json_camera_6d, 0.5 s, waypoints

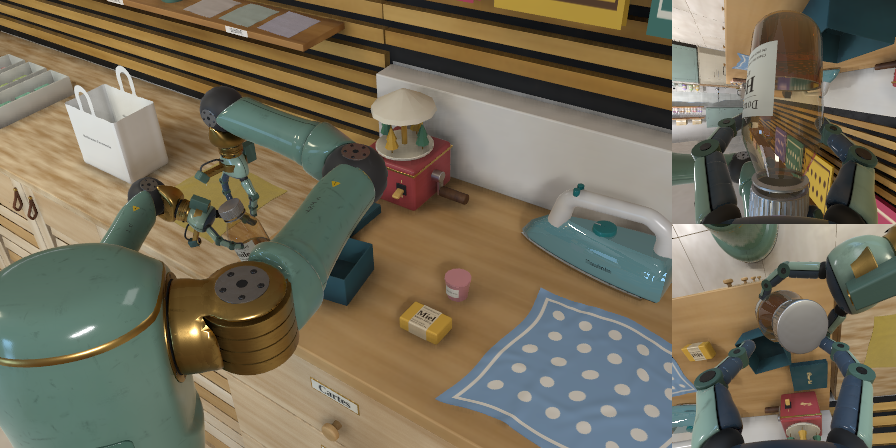R -152 -32 1180, 9 80 59, -70 -38 61, 50, tips 0 -29 97, 0 32 97. L -151 15 1211, 94 34 -2, 23 -60 77, 51, tips 0 31 96, 0 -32 96. Camera 877, -8 -80 -59
{"right": {"position": [-0.152, -0.032, 1.180], "rotation": [-0.711, 0.467, -0.527, -0.698, -0.375, 0.610], "gripper": 0.050, "thumb": [0.000, -0.029, 0.097], "index": [0.000, 0.032, 0.097]}, "left": {"position": [-0.151, 0.015, 1.211], "rotation": [-0.251, 0.723, 0.643, 0.235, -0.599, 0.765], "gripper": 0.051, "thumb": [0.000, 0.031, 0.096], "index": [0.000, -0.032, 0.096]}}

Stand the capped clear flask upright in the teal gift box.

{"right": {"position": [-0.153, -0.032, 1.179], "rotation": [-0.189, 0.596, -0.780, -0.978, -0.045, 0.202], "gripper": 0.045, "thumb": [0.000, -0.029, 0.097], "index": [0.000, 0.026, 0.097]}, "left": {"position": [-0.151, 0.015, 1.211], "rotation": [-0.252, 0.725, 0.641, 0.235, -0.597, 0.767], "gripper": 0.036, "thumb": [0.000, -0.003, 0.085], "index": [0.000, 0.015, 0.072]}}
